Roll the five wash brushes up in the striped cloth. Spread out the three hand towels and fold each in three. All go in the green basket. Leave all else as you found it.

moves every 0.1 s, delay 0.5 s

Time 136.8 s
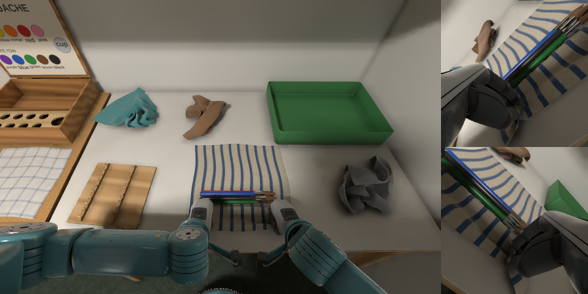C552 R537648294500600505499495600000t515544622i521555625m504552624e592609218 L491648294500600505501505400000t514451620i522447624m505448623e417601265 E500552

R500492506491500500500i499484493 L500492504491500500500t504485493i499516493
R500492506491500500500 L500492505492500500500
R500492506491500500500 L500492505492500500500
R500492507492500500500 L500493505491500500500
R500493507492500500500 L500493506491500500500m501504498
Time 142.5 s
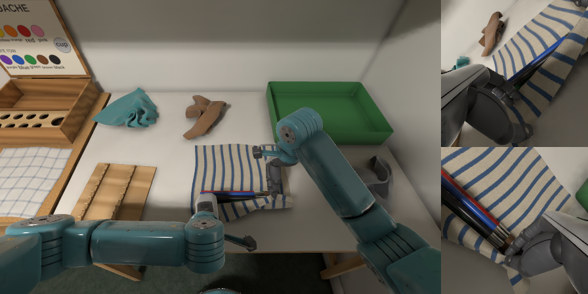C552 R537636311501579438499562579000t515545622i519555625m504552624e577604264 L494646296499600503515503401042t515482624i521425625m504424625e424601269 E500552

L500503500
Lt501500501
hold
hold
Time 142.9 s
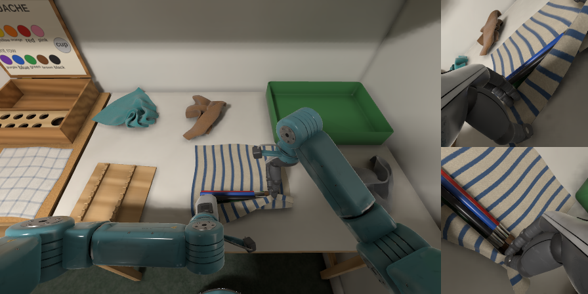C552 R537636311501579438499562579000t515545622i519555625m504552624e577604264 L494648296499600503515503401042t515482624i521425625m504424625e424601268 E500552

Lt501499500i500501500m500501500
Lt501497500i500502500
Lt501493499i500505500m500502500
Lt501489498i500506499m500503499
R500500500 Li500505499
Lt501489499i500505499m500503500
Lt501495500i500503500
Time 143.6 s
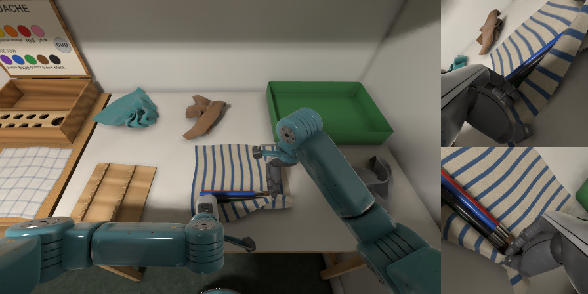C552 R537636311501579438499562579000t515545622i519555625m504552624e577604264 L494648297500600502515502401041t514481624i521425625m504425625e424601268 E500552

Li500501500m500502500
Lt500499500m500502500
Lt500500501
Lt500501500
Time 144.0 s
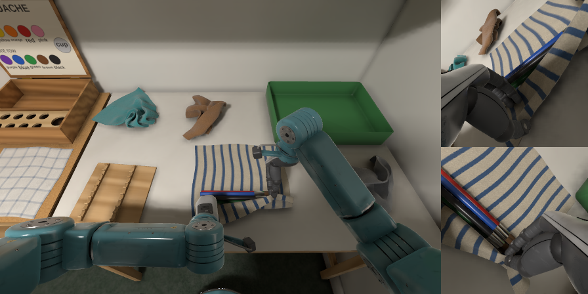C552 R537636311501579438499562579000t515545622i519555625m504552624e577604264 L494648296500600502515502401029t515473623i521431624m504428624e424601268 E500552

Lt500504501i500498501m500500501
Lt500501501
Lt500497500i500501500m500501500
Lt501493499i500505499m500502499
Lm500503499
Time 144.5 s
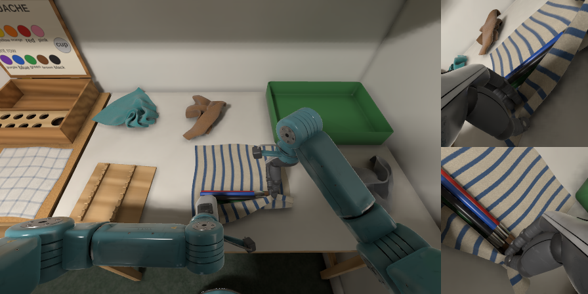C552 R537636311501579438499562579000t515545622i519555625m504552624e577604264 L494648296500600502515502401024t515471624i521433624m504431625e424601268 E500552

Lt501491498i500505499m500503499
L500502501
L500502501t501490497i499506498m500504499
Li499505499
L500501500t500497499i500503500m500502500
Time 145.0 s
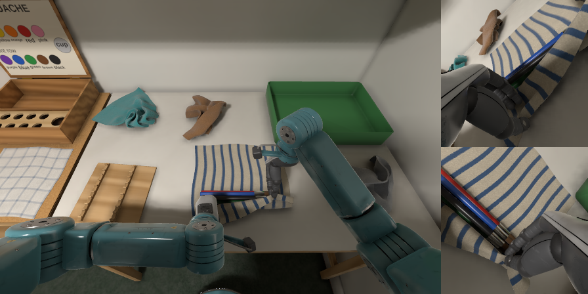C552 R537636311501579438499562579000t515545622i519555625m504552624e577604264 L494648296500600502515502401023t515470624i521433625m504432625e424601268 E500552

hold
Lm500501501
Li500501500
Lt500496499i500503499m500503500
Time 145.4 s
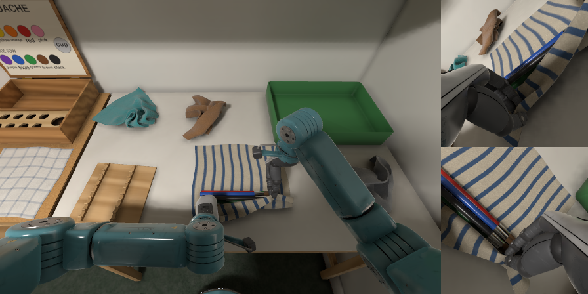C552 R537636311501579438499562579000t515545622i519555625m504552624e577604264 L494648297499600503515503401009t516461622i521439623m504435624e424601268 E500552

Lt500495499i500504499
L500501500t501489497i500507498m500504499
Lt501489496i499508497m500504499
Lt501487495i499510497m500505499
Lt501486494i499511496
Lt502485494i500512496m500503499
Li500513495m500503499
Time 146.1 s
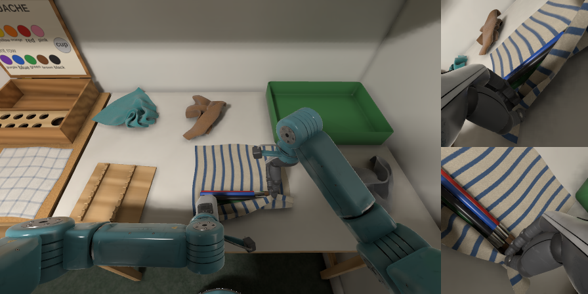C552 R537636311501579438499562579000t515545622i519555625m504552624e577604264 L494649297499600503515503401001t516457621i521442623m504440624e424601268 E500552

Lt502484493i499514495
Lm501504499
hold
Lt502484493i500515495
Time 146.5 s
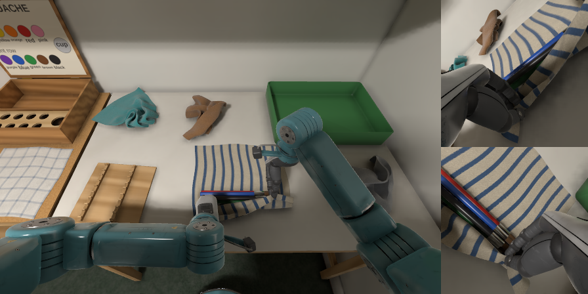C552 R537636311501579438499562579000t515545622i519555625m504552624e577604264 L494648297499600503515503401000t516455621i521442624m504444623e424601268 E500552

L499502501
Lt502483492i499515494m500504498
Lt502482492i498515494
L500502500
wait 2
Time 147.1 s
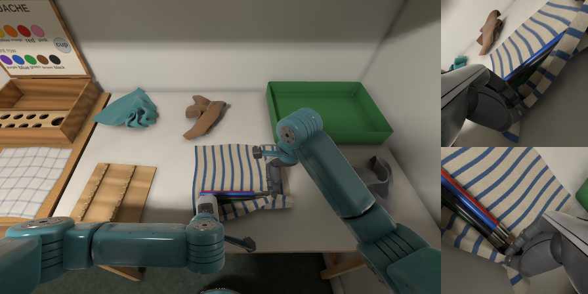C552 R537636311501579438499562579000t515545622i519555625m504552624e577604264 L494648297500600503515503401000t516455621i521443624m505445623e424601268 E500552

L498499501496501500500
L498495502493501500500
L498492503493501499500m500505498
L498491502493502499500
L497491502492502499500
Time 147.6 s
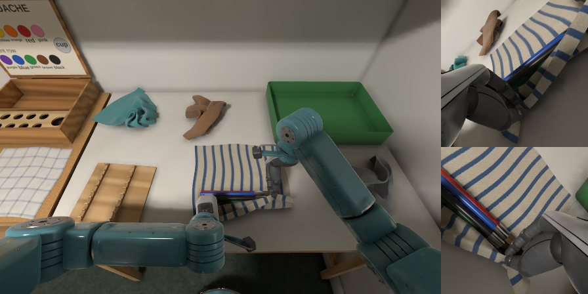C552 R537636311501579438499562579000t515545622i519555625m504552624e577604264 L494648297500600503515503401000t515455622i521443625m504445623e424601268 E500552

L497492503492501499500
L497492504492501499500e497493509
L498492505492502499500
L497492506492502500500
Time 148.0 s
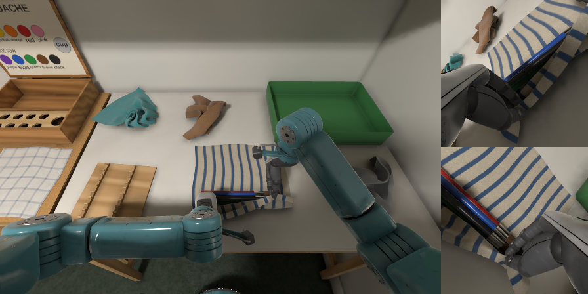C552 R537636310501579438499562579000t515545622i519555625m504552624e577604264 L493646297500600496513496401000t515455622i520443625m504445623e423600269 E500552

L496493507492502500500
L496493507492502499500
L496493508492501499500t503481491i499516493
L496495508492501499500
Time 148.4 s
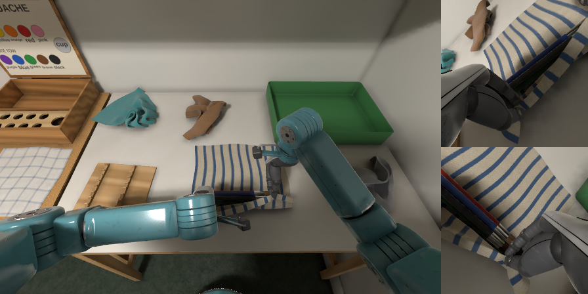C552 R537636310501579438499562579000t515545622i519555625m504552624e577604264 L492643298501599484511484402000t515455622i520443625m504446624e421598272 E500552

L497496508492502499500
L497496509491502500500
L497497509491502500500
L497498509491502500500
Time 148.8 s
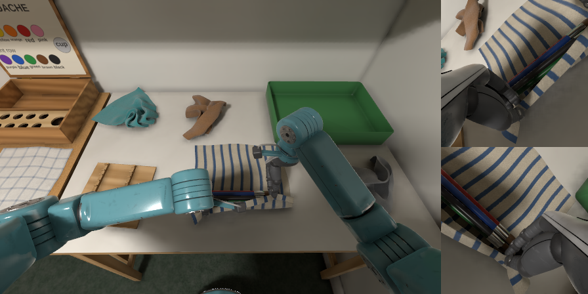C552 R537636310501579438499562579000t515545622i519555625m504552624e577604264 L491639300502596472508472404000t515455622i520443625m504445624e420595275 E500552

L497498509491502500500i501517493
L497498510491501500500
L498499511491501500500
L498500511491502500500
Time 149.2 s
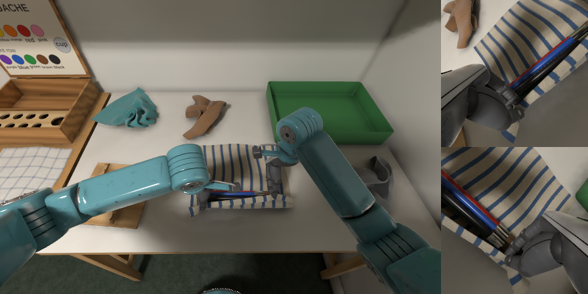C552 R537636310501579438499562579000t515545622i519555625m504552624e577604264 L490637303502592460505460408000t515455622i519442625m504445624e420592277 E500552

L498500510491502499500
L498500506
L498500503498500500500
hold
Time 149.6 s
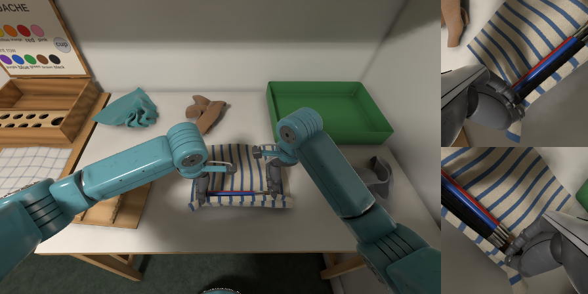C552 R537636310501579438499562579000t515545622i519555625m504552624e576604264 L489636307501586448503448415000t516455622i522442625m504445624e422590280 E500552

L499500500
hold
hold
hold
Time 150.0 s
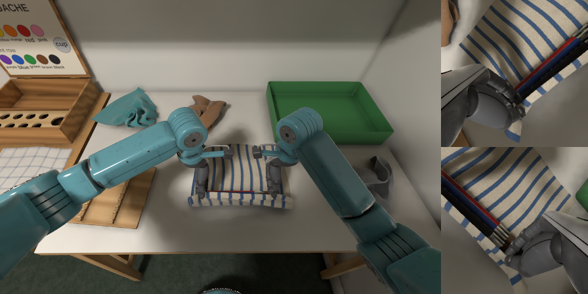C552 R537636310501579438499562579000t515545622i519555625m504552624e576604264 L488636310500579438500438421000t517455622i522443625m504446623e425588282 E500552

R501501504497500500500 L499501504498500500500
R501502509495500500500e500492512 L499502509496500501500
R500503511494500500500e501489515 L499503511495500501500
R501503510494500500500e500489515 L499504510494500500500
R501503510494500500500e499490514 L499504509494500500500e508492507
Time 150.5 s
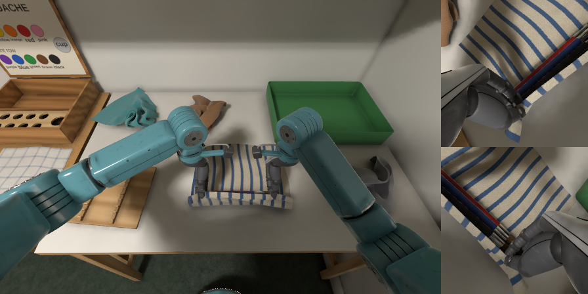C552 R537636310501579438499562579000t515545622i519555625m504552624e576604264 L488635310500578438500438422000t517455622i522443625m504446623e425588283 E500552

R501504510495500500500e498490514 L499504510495500500500e507490509
R500504509495500500500e497490513 L499505510495500500500e508491508
R501505508494500500500e497490513 L499505509495499500500e510492507
R501505508494500500500e496489513 L499506508495499501500e511493506
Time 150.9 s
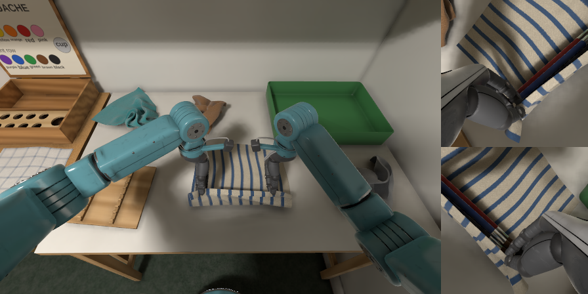C552 R537637314501574433499567574000t515545622i519555625m504552624e576601268 L488636313500574433500433426000t517455622i522443625m504446623e428587284 E500552

R500505509495500500500e496489513 L499506508495500501500
R501506509495500500500e495489512 L499507508495500500500
R501507508495500500500e494489512 L499508508495500500500
R500508507495500500500e492489512 L499509507495500500500
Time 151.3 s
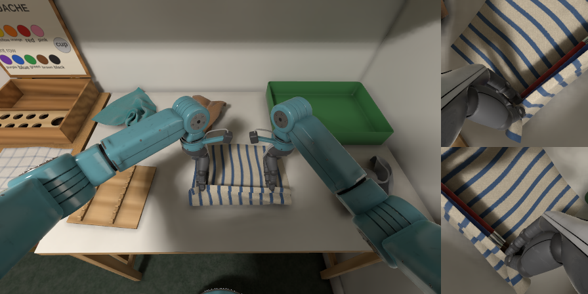C552 R537638317501568427499573568000t515545622i519555625m504552624e575597274 L488638317500568427500427432000t517455622i522443625m504446623e432584288 E500552

R501508506495500499500e492490511 L499508506496500501500
R501505504e495493507 L499505504498500501500
R501502502499500500500
R500500500 L498501501500500500500
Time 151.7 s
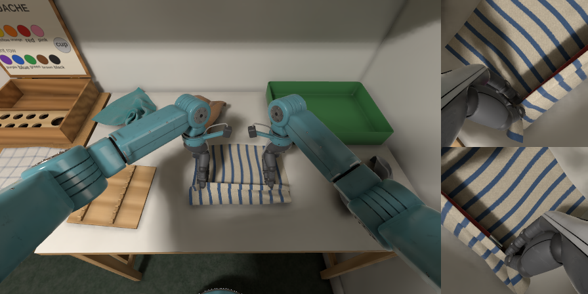C552 R537640320500562421499579562000t515545622i519556625m504552624e573592280 L488640320501562421500421438000t517455622i522443625m504446623e437581290 E500552

hold
L499501500
hold
hold
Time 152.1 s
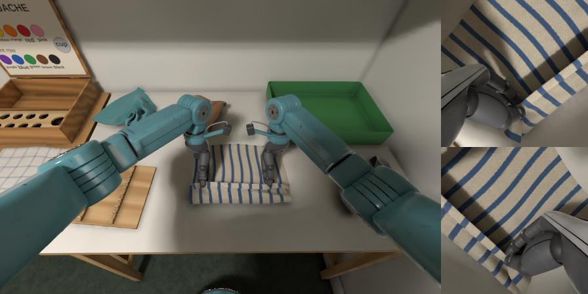C552 R537643322501557418500582557000t515545622i519556625m504552624e570588284 L488642322500557418501418443000t517455622i522443625m504446623e444579291 E500552

R501500500
hold
hold
hold
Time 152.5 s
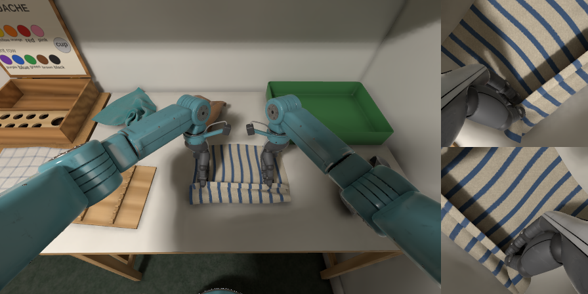C552 R537643322501557418500582557000t515545622i519556625m504552624e570588284 L488642322501557418500418443000t517455622i522443625m504446623e444579291 E500552

hold
hold
hold
R501501501502500500500 L499502502502500501500
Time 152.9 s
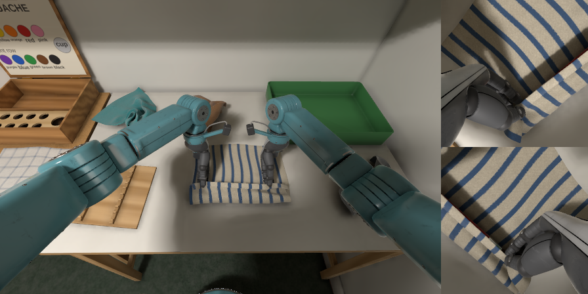C552 R537643322500557418500582557000t515545622i519556625m504552624e570588284 L488642322501557418500418443000t517455622i522443625m504446623e444579291 E500552

R501502503503500500500 L499503503503500501500
R501503503503500500500e506498501 L499503503504500500500
R500503503503500500500e507497501 L499503503504500500500
hold
R501500501501500500500
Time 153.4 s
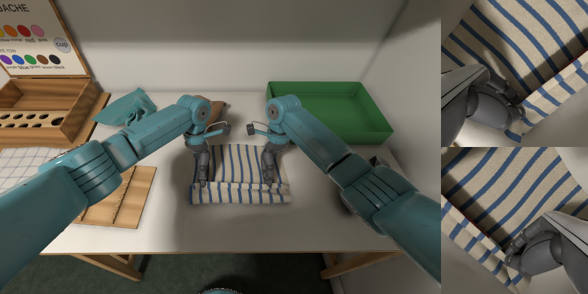C552 R537643322500557418499582557000t515545622i519556625m504552624e570588284 L488643322501557418500418443000t517455622i522443625m504446623e444579291 E500552

hold
hold
Lt501482492
Rt503514494i501487495m500497498 Lt500487495i498513495m500503499
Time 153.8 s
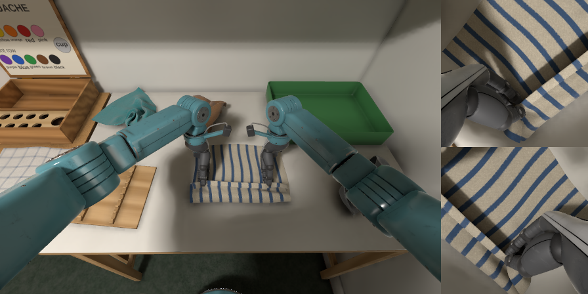C552 R537644324500561421500579561000t515545622i519556625m504552624e572588284 L488644324500561421500421439000t517455622i522443625m504446623e443579291 E500552

Rt501502499i501495498m500501500 Lt499499499i498506498m500500501
Rt500493501i501501500m500504501 Lt498508502i499501500m500497502
Rt500492502i500502500m500504501 Lt498509502i499501500
Rt500492502m500504501 L499500500t499509502m500497501
Rt500494501i500503500m500504500 Li500498500m500497500
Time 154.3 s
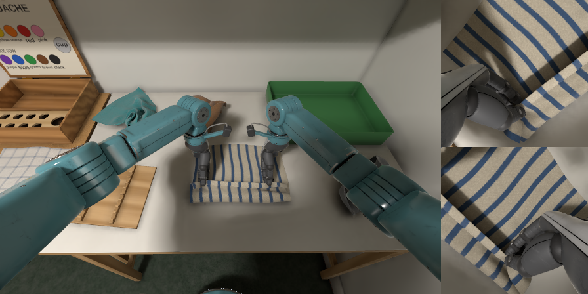C552 R537644324500561421500579561000t515545622i519556625m504552624e572588284 L488644324500561421500421439000t517455622i522443625m504446623e443579291 E500552

Ri500503500m500503500 Lt500504501i500497500m500497500
R499499500 Lt500502500
hold
Rt500498500i500502500m500502500 Lt500501500i500499500m500499500
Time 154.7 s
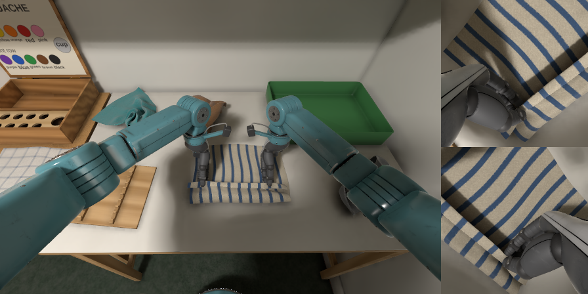C552 R537644324500561421500579561002t515539623i521556625m504556625e572588284 L488644324500561421501421439002t515460624i521443625m504444625e443579291 E500552

Rt500497500i500503500m500503500 Lt500503500i500497500m500497500
hold
hold
hold
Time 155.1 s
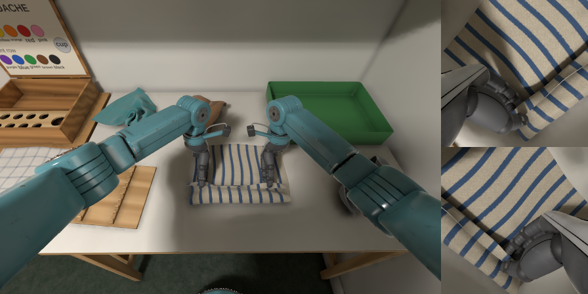C552 R537644324500561421500579561010t515534624i521559625m504560625e572588284 L487644324500561421501421439010t515466625i521441625m504441625e443579291 E500552

hold
hold
hold
R500499502t500499500i500501500m500502500 L500499502t500501500i500499500m500499500
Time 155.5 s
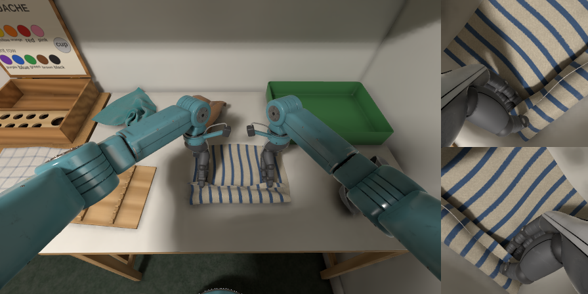C552 R537644324500561421499579561016t515531624i521563625m504562625e572588284 L488644324500561421501421439016t515469624i521438625m504437626e443579291 E500552

R500499505501500500500t500498500i500502500m500503500 L500499505501500500500t500502500i500498500m500498500
R500499506 L500499506i500498500m500498500
R501499505501500500500t500497500i500502500m500502500 L499498506501500500500t500502500i500498500m500498500
R500498505502500500500 L500497505502500500500t500502500i500498500m500498500
R500497505t500498500i500502500m500502500 L500497505i500498500
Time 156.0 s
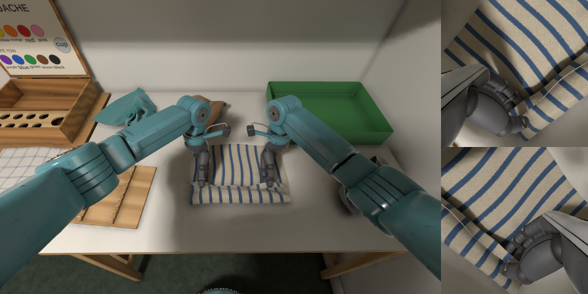C552 R537644324500561421499579561017t515531624i521563625m504563625e572588284 L488644324500561421501421439017t515469624i521437625m504437626e443579291 E500552

R500497505501500500500 L500497505501500500500t501502500i500498500m500498500
R500497505502500500500t500497500i500503500m500503500e503495503 L500497505502500500500t501502500i500498500
R500496504505500500500 L500496504504500500500t500503500i500498500m500497500
R501494503507500500500t501497500i500503500m500502500 L500494503507500500500t500502500m500498500
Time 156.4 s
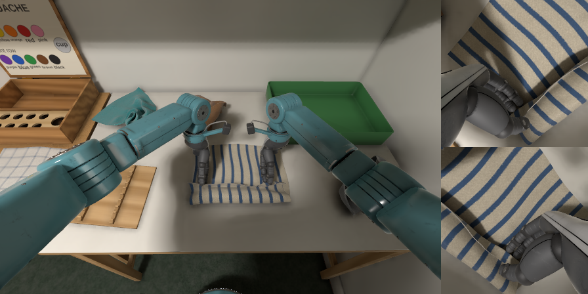C552 R537643326500562422499578562021t515529624i521565625m504565625e571587285 L488643325500562422501422438020t515471624i521435625m504435626e444578292 E500552

R500493502508500500500t501497500i500503500m500502500 L500493502509500500500t500503500i500497500m500497500
R500491503509500500500t500497500m500502500 L500491502509500500500i500498500
R500489502509500500500t500497500i500503500m500503500 L500490503508500500500t500504500i500496500m500496500
R500488502508500500500t500497500m500503500 L500489503508500500500t500502500i500498500m500498500
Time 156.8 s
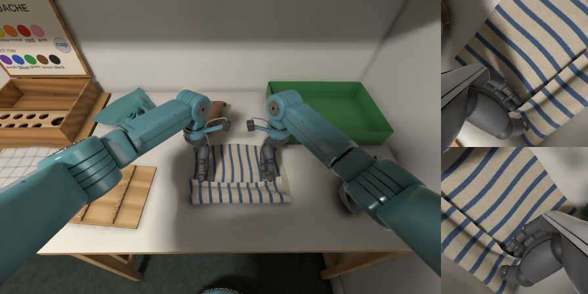C552 R537642328501564423499577564026t515527624i521567625m504568625e571585286 L488642328500564423501423436025t515473624i521433625m504433626e444577292 E500552

R500488502508500500500t500496500i500504500m500504500 L500488502509500500500t500504500i500496500m500496500
R500488502508500500500t500497500 L500488501508500500500
R500492501505500500500 L500492500505500500500t500503500
L500497500
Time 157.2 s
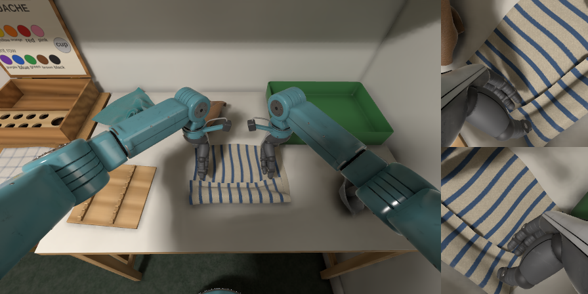C552 R537639330501573432499568573033t515523624i521571625m504571625e576587284 L488639329500573432501432427031t515476624i521430625m504430626e438578291 E500552

hold
hold
hold
hold
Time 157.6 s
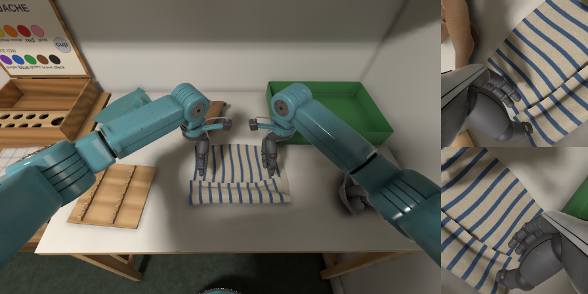C552 R537634331501581442499558581041t515519624i521575625m504575625e581588282 L488635331500581441501441419039t515480624i521426626m504426626e432578291 E500552

R495499494506501502500t500498500i500502500m500502500 L504499494506499498500t500502500i500498500m500498500
R490498488512502504500t500497500m500503500 L509498489512498496500
R488498485515502505500t500496500i500503500m500503500 L510498485514498496500t500504500i500496500m500497500
R489498485515502505500 L509498485514498495500t500502500i500498500
R490499486514502505500t500496500i500504500m500503500 L507499486515498495500t500504500i500496500m500496500
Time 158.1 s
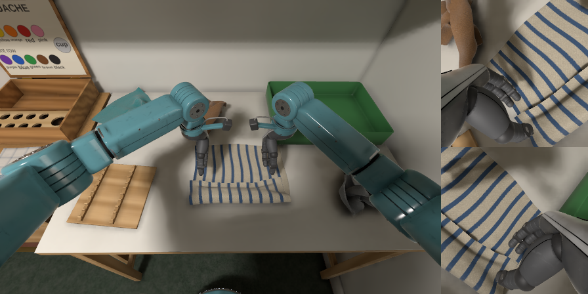C552 R537634331501582443499557582042t515519624i521575625m504575625e581588282 L487634331500582443501443418041t515481624i521425626m504425626e431578291 E500552

R492500487514502506500t500498500i500502500 L506499487515498495500t500502500i500498500m500498500e484508489
R494500487514502506500t500496500i500504500m500504500 L505500488514498495500t501504500i500496500m500496500
R497500488514502505500t500498500i500502500m500502500 L503500488514498496500t501502500i500498500m500498500
R499501488513501503500t500498500i500502500m500502500 L501501488513499497500t500503500i500498500m500498500
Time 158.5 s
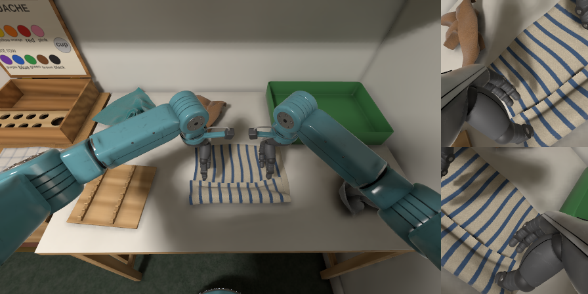C552 R534633328497588452499548588046t515517624i521577625m504578625e586592276 L490633328504588452500452412044t515483624i521423626m504423626e426582288 E500552

R500502488512500501500i500501500 L500502489512500499500t500502500i500498500m500498500
R500504489511500500500t501499500 L500505489511500500500
R500506490511500500500 L500506489511500500500i500499500
R500508490512500500500 L500507489511500500500
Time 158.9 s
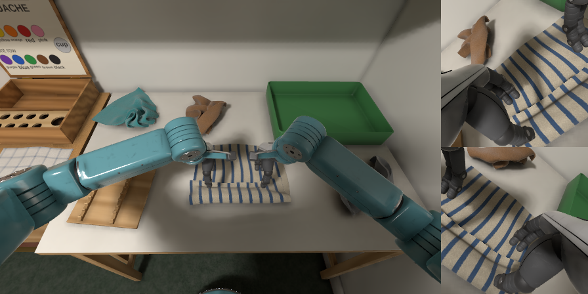C552 R530633323487596476499525597053t515513624i521581625m504581625e592597266 L494633323513596476500476403052t515487624i521419626m504419626e419586283 E500552

R500508490512500500500t500499500i500501500m501501500 L500508490512500500500t500501500
R500509492511500500500 L500509492512500501500
R500509495511500500500m500501500 L501509495511500501500
R500509497507500500500 L501509497507500500500e499504496
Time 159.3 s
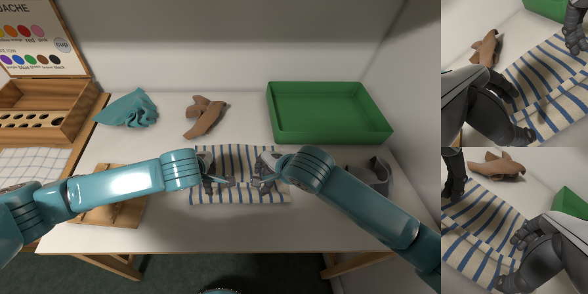C552 R529634319484599494499506600057t515511624i522583625m504583625e597600256 L494634319515599494501494400057t515489624i521417626m504417626e415590277 E500552

R500509499 L500509499
R500508500e501499500 L499508501
R500508500 L499508500
R500508500 L500509500
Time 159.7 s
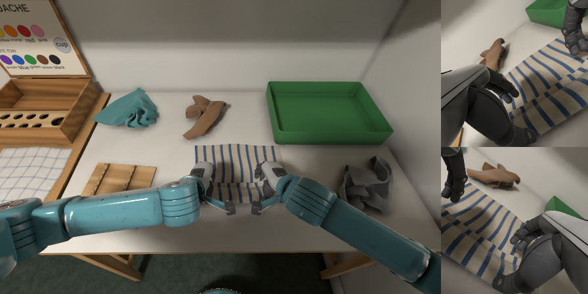C552 R529637315484598511499489599058t515510624i522583625m504584625e599602247 L494637315515598511501511401058t515490624i521417626m504416626e414594272 E500552

R500509500 L501509500
R500510500 L500509500
R500509500 L500509500
R500506500
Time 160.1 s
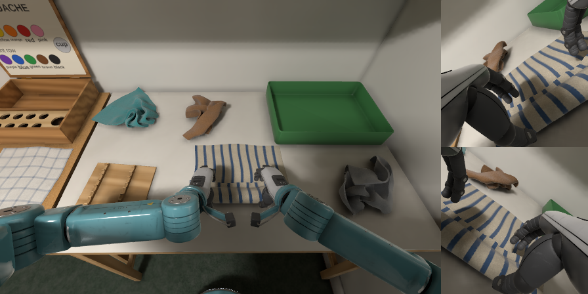C552 R529641315484597517499483599059t515510624i522584625m504584625e600603244 L494641315515597517501518402059t515490624i521417626m504416626e414595271 E500552

L500502500
R500500500
hold
Rt500503500i500497500m500497500 Lt500497500i500503500m501503500
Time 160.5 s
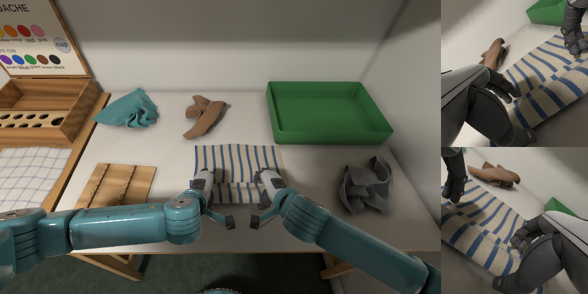C552 R529645315484597517499483599059t515510624i522584625m504584625e599603243 L494645315515597517501517402059t515490624i521417626m504416626e414596270 E500552

Rt500504500m500499500 Li500502500m501502500
Rt500508500i499495500m500498500 Lt500492500i500504500m500503500
Rt500501500i500499500 Lt500499500i500501500m500501500
Rt500504500i500497500m500497500 Lt500496500i500504500m500503500
Rt500501500m500498500 Lt500499500i500502500
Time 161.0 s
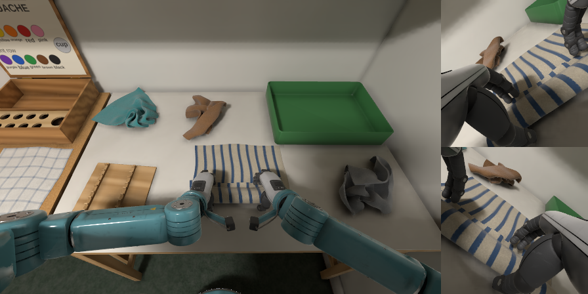C552 R529646315484597517499483599059t515510624i522584625m504584625e599604243 L494646315515597517501517402059t515490624i521417626m504416626e415597269 E500552

Rt500501500i500499500m501500500 Lt500498500
Rt500505500i500497500m500498500 Lt500494499i500504499m500503499
R500501500t500503500i500496500m500495500 Lt500499500i500502500m500501500
Lt500495499i500504499m500503499
Rt500499500i499500500m500499500 L500501500t500501500i500499500m500501500
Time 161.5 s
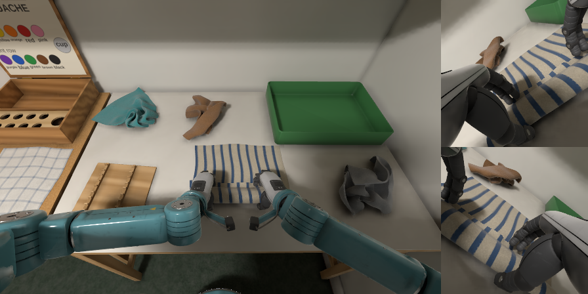C552 R529646315484597517499483599049t515516624i521579625m504581625e599604243 L494646315515597517501517402049t515485625i521421626m504420626e415597269 E500552

Rt500504500i500498500m500500499 Lt500497500i500502500m500501500
Rt500501500i500499500m500498500 Lt500494500i500504500m500502500
Rt500502500i500498500m500499500 Lt501490498i500507499m500503499
Rt500501500 Lt501491498i500506499m500504499
Rt499500500m500499500 Lt500493499i500505500m500504500
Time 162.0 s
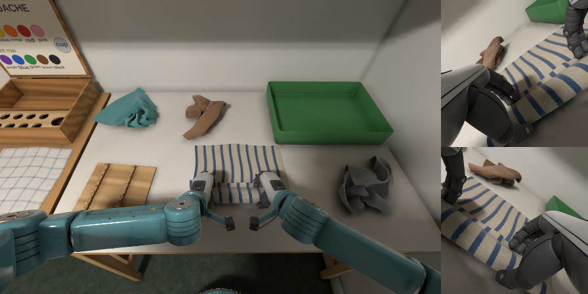C552 R529646315484597517499483599041t515519624i521575625m504576625e599604243 L494646315515597517501517402042t515481624i521425625m504423625e415597269 E500552

Rt500504499i500498500 Lm500503500
Rt500508499i500496500m500497500 Lt500495499i500505499m500503500
Rt501510498i500494499m500497500 Lt500493499i499507499m500504500
Rt500509499i500494499m500496500
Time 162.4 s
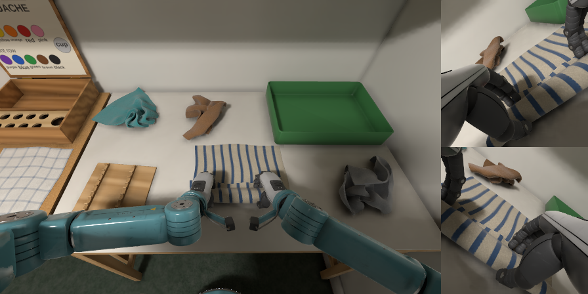C552 R529646315484597517499483599038t516521624i521573625m504575625e599604243 L494646315515597517501517402034t516476624i521428625m504425625e415597269 E500552

Rt500507499i500494499m500496500
R500501500t500506499 Lt500494499i500506499m500504499
Rt500507498i500495499m500496499
Ri500495499m500496499 Lt500493499
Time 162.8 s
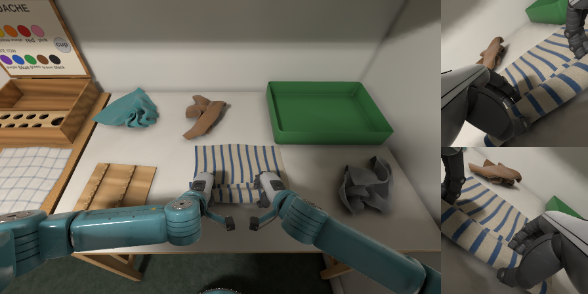C552 R529646315484597517499483599035t515523624i521572625m504574625e599604243 L494646315515597518501518402029t516473623i521429625m504428625e415597269 E500552

hold
Lt500497500i500503500m500503500
Lt500497499i500504499
Lt500496499
